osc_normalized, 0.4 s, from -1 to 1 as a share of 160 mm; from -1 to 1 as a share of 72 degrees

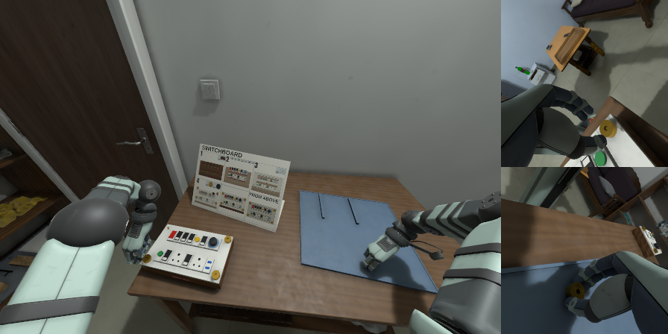R 292 -503 801, 0 1 -100, -10 99 1, 17, tips 13 24 104, 20 54 106, 5 53 105, -8 34 50. L 494 239 880, 1 0 -100, 88 -48 1, 31, tips 13 -17 104, 19 -61 106, 5 -61 105, -8 -34 55. Base. Camera 139 -25 1413, 78 -21 -59, -26 -97 0

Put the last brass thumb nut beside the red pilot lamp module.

[0.004, -0.002, 0.390, 0.000, 0.000, 0.000, 0.95, -0.006, 0.004, 0.001, 0.000, 0.000, 0.000, 0.000, 0.000, 0.000, 0.000, 0.006, -0.010, 0.001, -0.002, 0.000, 0.000, 0.000, 0.000, 0.23, 0.000, 0.000, 0.000, 0.000, 0.000, 0.000, 0.000, 0.000, 0.000, 0.000, 0.000, 0.000, 0.000, 0.000, 0.000]
